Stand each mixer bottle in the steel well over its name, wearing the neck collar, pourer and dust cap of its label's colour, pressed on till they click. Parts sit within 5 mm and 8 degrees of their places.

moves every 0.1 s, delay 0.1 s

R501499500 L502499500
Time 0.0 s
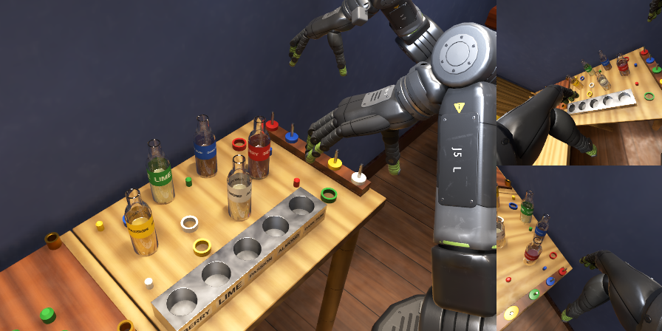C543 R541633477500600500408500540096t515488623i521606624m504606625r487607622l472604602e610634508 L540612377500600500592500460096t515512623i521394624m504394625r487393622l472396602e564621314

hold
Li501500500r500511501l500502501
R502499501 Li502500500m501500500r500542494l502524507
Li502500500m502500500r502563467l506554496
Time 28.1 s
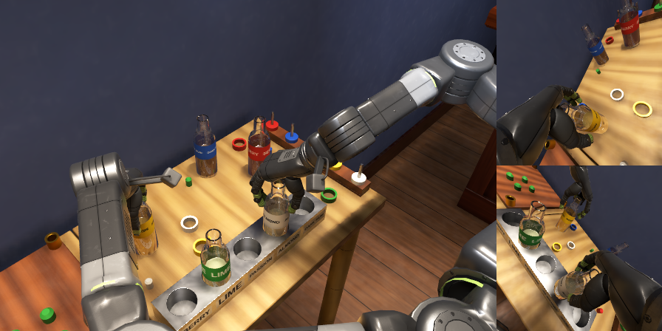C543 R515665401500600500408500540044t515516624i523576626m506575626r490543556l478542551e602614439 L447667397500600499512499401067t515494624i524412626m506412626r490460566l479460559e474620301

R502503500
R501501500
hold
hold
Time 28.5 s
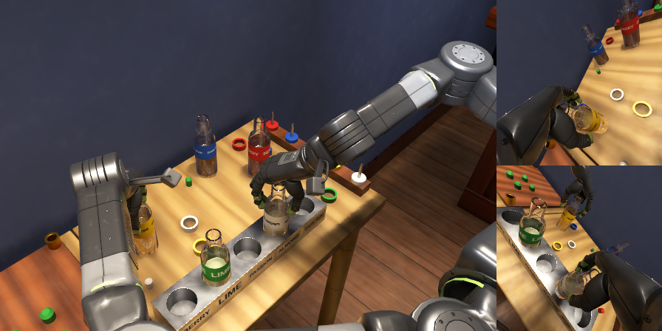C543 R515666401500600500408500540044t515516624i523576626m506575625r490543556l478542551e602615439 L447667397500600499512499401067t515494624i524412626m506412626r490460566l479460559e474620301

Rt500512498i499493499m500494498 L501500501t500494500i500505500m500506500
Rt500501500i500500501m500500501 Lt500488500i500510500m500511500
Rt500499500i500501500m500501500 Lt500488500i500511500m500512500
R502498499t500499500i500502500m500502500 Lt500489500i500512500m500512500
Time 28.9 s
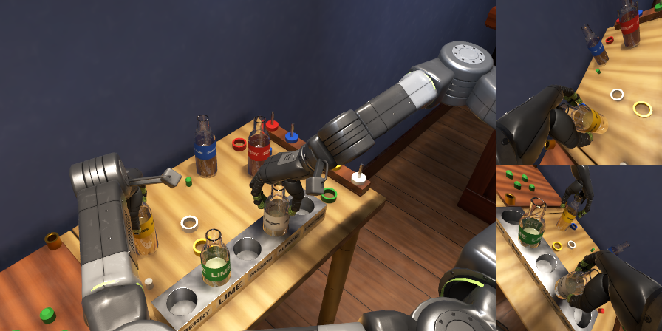C543 R515666401500600500408500540046t515515624i523576626m506576626r490543556l478542551e602615439 L447667397500600499512499401052t515487624i524419626m506420626r490460566l479460559e474620301

R502488499t500499500i500502500m500502500 Lt500503500i500512500m500513500
R502475499t500498500i500503500m500503500 Lt500497500i500501500m500502499
R501463500t500493500i500508500m500508500r500498503l501498502 Lt500485498i499502499m500503498r500500498l500500498
R502457501t500492500i500509500m500510500r500497504l500499503 L502497499t501473495i499504498m500504497r500500497
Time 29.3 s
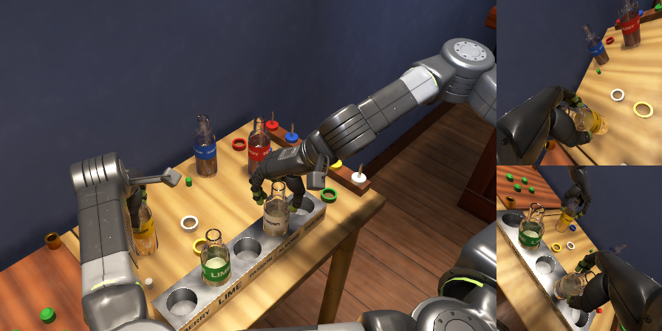C543 R515660401500600500408500540051t515513625i523580626m506579626r490543556l478542551e603610438 L447667398500600499512499401047t515488625i524426626m506426626r490460566l479460559e474620301

R506462504r500500505l501498506 L504487499t502475495i499509498m499509497r500500497l501500497
R511473509r500499503l500500504 L508477499501501501500t502476495i499513498m499514496r500500497
R522489519r500500502l500500502 L522469497501502501500i499514497r500500497l501499498
R532501529r500500502l500500502 L537468494500503500500m500515496r500500497l500500498
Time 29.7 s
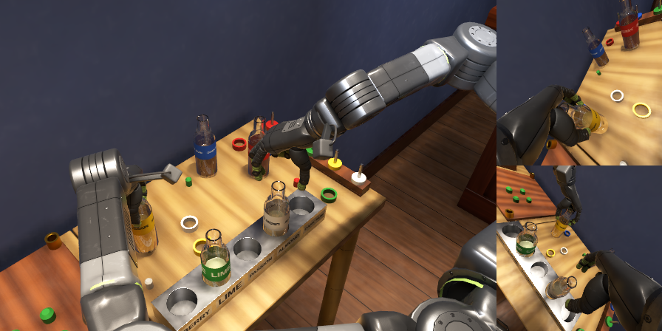C543 R517646403500600500408500540067t515506625i523588626m506588626r490541561l478540557e608605440 L449662397500600500511500401044t515483624i524424626m506424626r490460562l479460556e474619299

R538509535r500500502 L548474492499504500500r500500497l500500498
R538511536r500500502 L551481491500505500500
R538513536r500500502l500500501 L553487490500506500500i498512498m500513496r500499497l500499498
R537513536r500500502 L553489489500505499500
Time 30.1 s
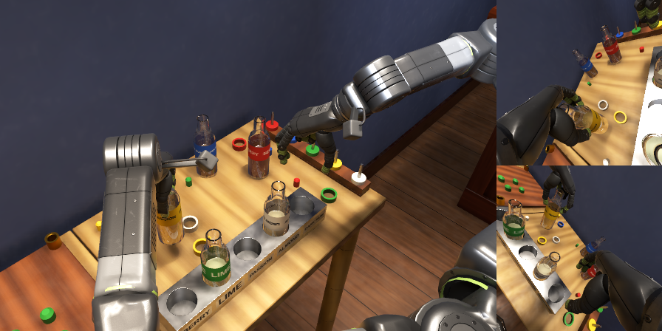C543 R532650418500600500408500540067t515505624i523588626m506588626r490541564l478540558e626610449 L468653394499600500505500400044t516484624i524425625m506425626r490460559l479460554e475617293

R538513536 L554489490500505499500e504495491
R538512535t500501500r500499501l501499501 L553489491500505499500r500499499l500499498
R538511536 L551492491499505500500
R538512536 L546496491499504500500
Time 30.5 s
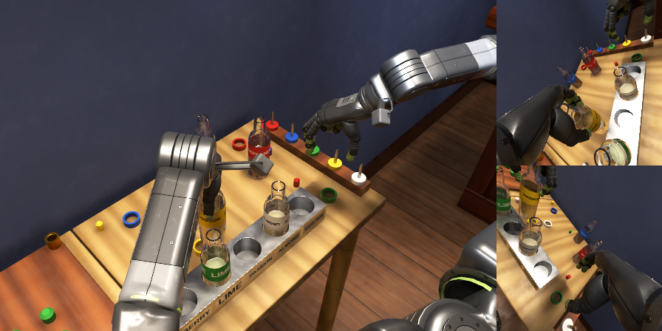C543 R548656432500600500408500540067t515505624i523588626m506588626r490540566l479539559e647615453 L489649389500600500498500400044t516484624i524425625m506425626r490459557l478459551e476616290

R535513533 L532501494t501476495r499499499
R531514529 L518507497500501499500
R522515520 L507507498
R512514511 L503502499
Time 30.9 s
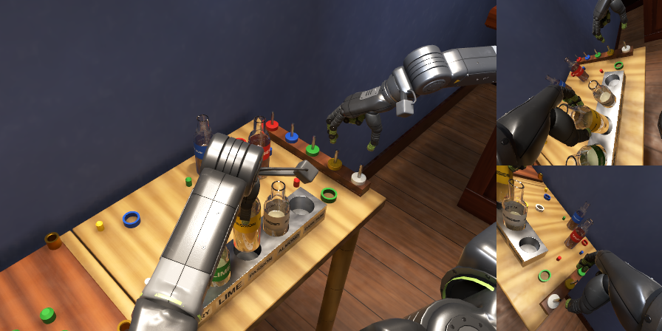C543 R562662446500600500408500540067t515506624i523588626m506588626r490540566l479539560e662620452 L500651387499600500495499400044t516484624i524425625m506425626r490458556l478458551e476616289

R505508504
hold
hold
R501499499
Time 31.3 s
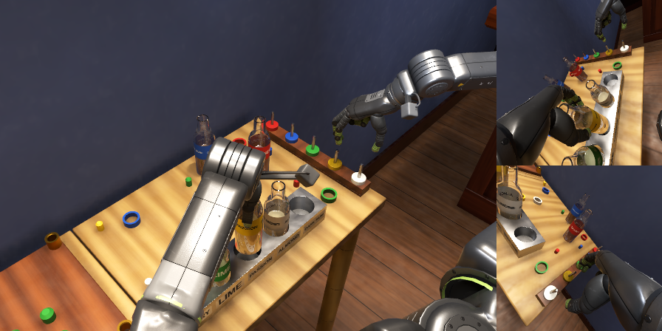C543 R563665447500600500408500540067t515506624i523588626m506588626r490540566l479539560e664622452 L501652387500600500495500400044t516484624i524425625m506425626r490458556l478458551e476616289

hold
hold
L501499499
L500502499
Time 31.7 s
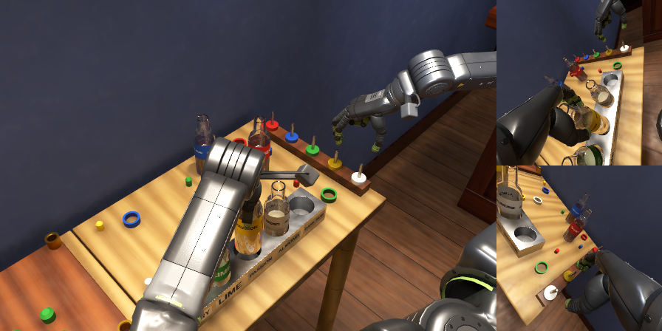C543 R563665447500600500408500540067t515506624i523588626m506588626r490540566l479539560e664622452 L501652387500600499495499400044t516484624i524425625m506425626r490458556l478458551e476616289

L500503499
L501504499
L501503499
L501503499
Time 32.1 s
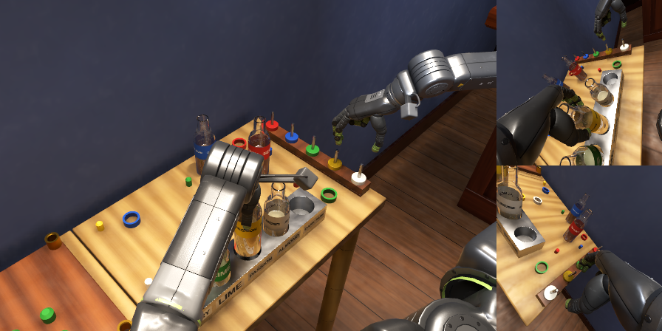C543 R563665447500600500408500540067t515506624i523588626m506588626r490540566l479539560e664622452 L500654387500600499495499400044t516484624i524425625m506425626r490458556l478458551e476617289

L501503499
L501504499
L501504500
L501503500
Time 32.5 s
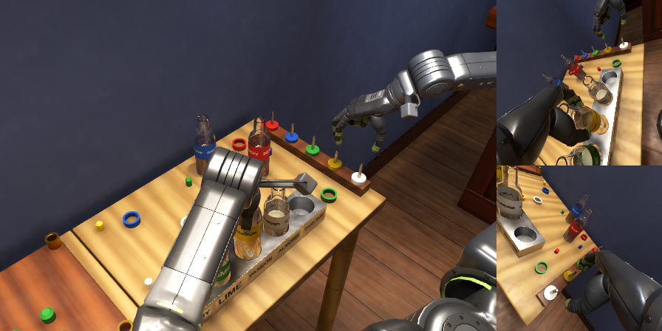C543 R563665447500600500408500540067t515506624i523588626m506588626r490540566l479539560e664621452 L500656387500600500495500400044t516484624i524425625m506425626r490458556l478458551e476618288

L502503500
L502503499
L501503499
L501503499
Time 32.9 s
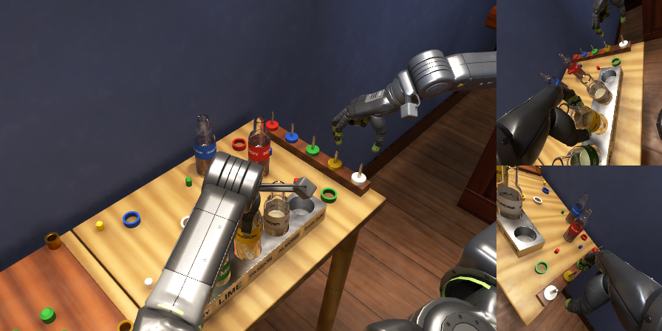C543 R563665447500600500408500540067t515506624i523588626m506588626r490540566l479539560e664621452 L500658387500600499495499400044t516484624i524425625m506425626r490458556l478458551e476618288

L501504500
L502504500
L502503500
L501503499
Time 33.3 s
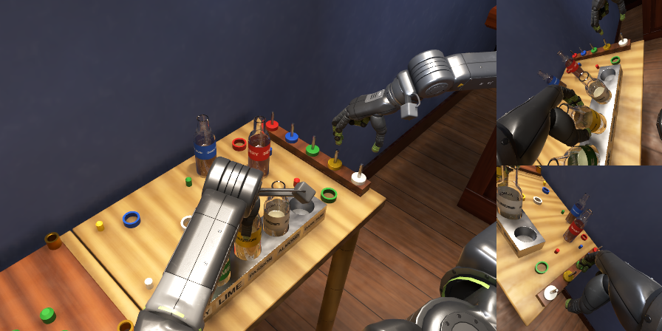C543 R563665447500600500408500540067t515506624i523588626m506588626r490540566l479539560e664622452 L500661387500600499495499400044t516484624i524425625m506425626r490458556l478458551e476619288

L501503499
L501503499
L501503500
L501504500
